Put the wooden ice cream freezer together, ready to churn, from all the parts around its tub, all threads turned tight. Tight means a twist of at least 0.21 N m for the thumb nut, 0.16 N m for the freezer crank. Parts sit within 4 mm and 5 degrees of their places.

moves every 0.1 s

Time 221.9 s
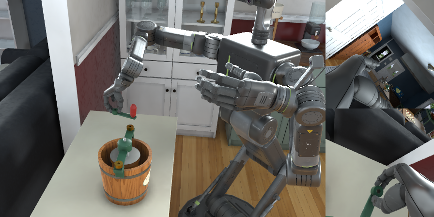C530 R460678544513599496406513532021t516529624i523565625m506565625r489543556l478542551e490615617 L538575416426484566565511575096t515512623i521394624m504394625r487393622l472396602e614656428

R514474452499483499500
R513474453500483500500
R513474452500483500500
R513473452499483500500e496488464
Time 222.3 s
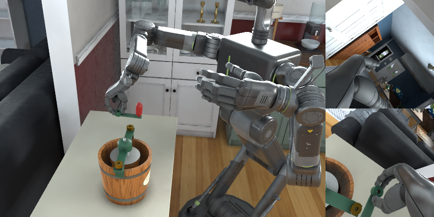C530 R466668524513599500401513509021t515529624i523565625m506565625r489543556l478542551e487610604 L539575416426484566565511575096t515512623i521394624m504394625r487393622l472396602e614656428

R514474452499483499500e498486464
R513474452499484500500e500485465
R513476452500483500500
R513482455500482500500
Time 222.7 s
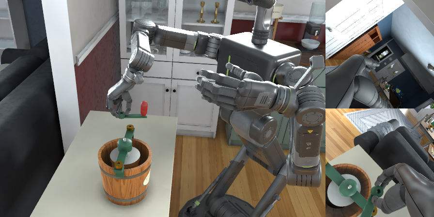C530 R472658504513599503402514485021t515529624i523565625m506565625r489543556l478542551e487605589 L539575416426484566565511575096t515512623i521394624m504394625r487393622l472396602e614656428

R512492460499482500500
R509510470499481499500
R505525481499482499500
R502532492499487500500
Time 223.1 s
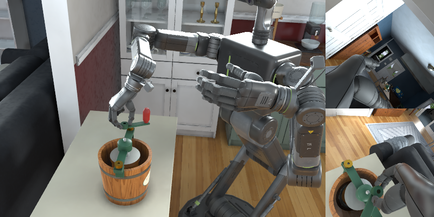C530 R475664493513599506409514461021t515529624i523565625m506565625r489543556l478542551e488608580 L539575415426484566565511575096t515512623i521394624m504394625r487393622l472396602e614656428

R501529498499493500500e498512499
R501517501e499505500
R501506502e500503500
R501499502500500500500
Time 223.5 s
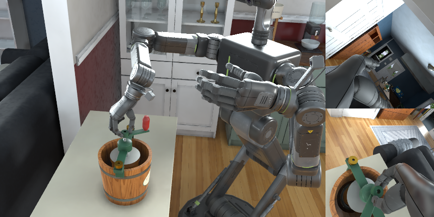C530 R476671493513599506411514457021t515529624i523565625m506565625r489543556l478542551e487611580 L539575416426484566565511575096t515512623i521394624m504394625r487393622l472396602e614656428

hold
hold
hold
hold
R499499502
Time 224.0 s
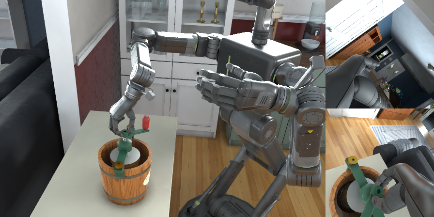C530 R476671493512599506411514457021t515529624i523565625m506565625r489543556l478542551e487611580 L539575416426484566565511575096t515512623i521394624m504394625r487393622l472396602e614656428

hold
hold
R501498502
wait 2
R500500502500500499500
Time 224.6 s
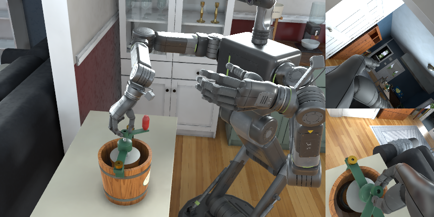C530 R475671493512599506411514457021t515529624i523565625m506565625r489543556l478542551e487611580 L539575416426484566565511575096t515512623i521394624m504394625r487393622l472396602e614656428

R500502502501500498500
R500504502502500497500
R500505501502500497500
R500505501
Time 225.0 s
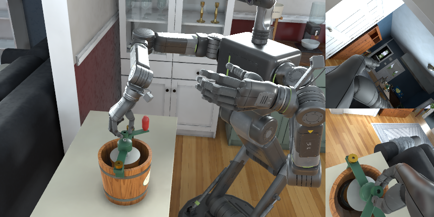C530 R475672493516598508411518458021t515529624i523565625m506565625r489543556l478542551e487612580 L539575416426484566565511575096t515512623i521394624m504394625r487393622l472396602e614656428

R500504501
R500504502
R500505502
R501504502500500499500
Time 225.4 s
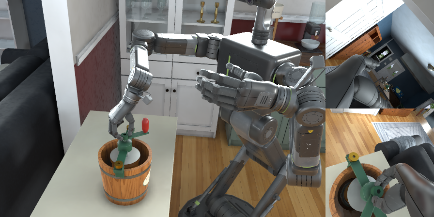C530 R475675493516598508411518457021t515529624i523565625m506565625r489543556l478542551e487614579 L539575416426484566565511575096t515512623i521394624m504394625r487393622l472396602e614656428

R501502501
hold
hold
hold
hold
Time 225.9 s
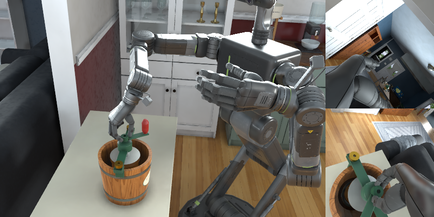C530 R475676493516598508411518458021t515529624i523565625m506565625r489543556l478542551e487614579 L539575416426484566565511575096t515512623i521394624m504394625r487393622l472396602e614656428

R500498502500502500500
R500498502500510500500
R500498502500521500500
R500498502500534500500e504496479
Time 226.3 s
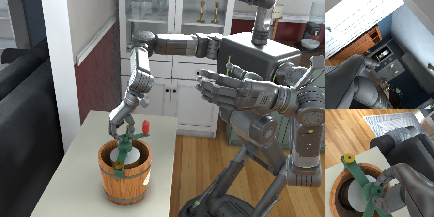C530 R475676493518598505405518476021t514529624i523565625m506566625r489543556l478542551e488614577 L539575415426484566565511575096t515512623i521394624m504394625r487393622l472396602e614656428

R500498503500543500500
R500498503500548500500
R501499503500549499500
R501498503501549499500e509505471
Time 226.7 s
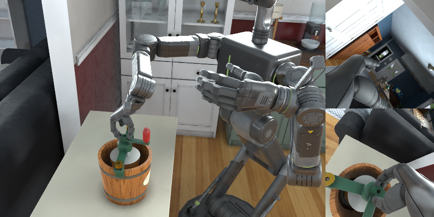C530 R475676493518598494407518532021t514529624i523565625m506566625r489543556l478542551e490615567 L539575415426484566565511575096t515512623i521394624m504394625r487393622l472396602e615656429

R501498503501547500500
R501498503501539500500t503514496
R501498503500530500500
R501498502499517500500
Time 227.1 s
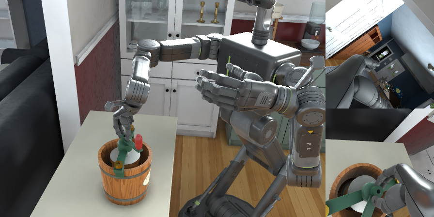C530 R475676493511598486441518579021t515529624i523565625m506565625r489543556l478542551e494617558 L539575415426484566565511575096t515512623i521394624m504394625r487393622l472396602e614656428

R501498502
R501498502500501500500
Re501497498
hold
